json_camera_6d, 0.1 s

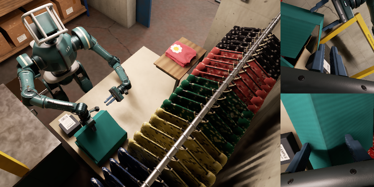R -326 216 1358, 7 60 79, 75 50 -44, 72. L -235 66 1451, -65 63 -42, -57 -77 -28, 13. Base. Camera 1501, 3 -54 -84
{"right": {"position": [-0.326, 0.216, 1.358], "rotation": [0.662, -0.624, 0.414, 0.746, 0.497, -0.443], "gripper": 0.072}, "left": {"position": [-0.235, 0.066, 1.451], "rotation": [0.503, -0.055, -0.863, -0.568, -0.773, -0.282], "gripper": 0.013}, "base": [0.000, 0.000, 0.000]}

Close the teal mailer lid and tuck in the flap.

{"right": {"position": [-0.325, 0.219, 1.358], "rotation": [0.663, -0.626, 0.411, 0.741, 0.471, -0.478], "gripper": 0.072}, "left": {"position": [-0.235, 0.066, 1.451], "rotation": [0.503, -0.055, -0.863, -0.568, -0.773, -0.282], "gripper": 0.013}, "base": [0.000, 0.000, 0.000]}
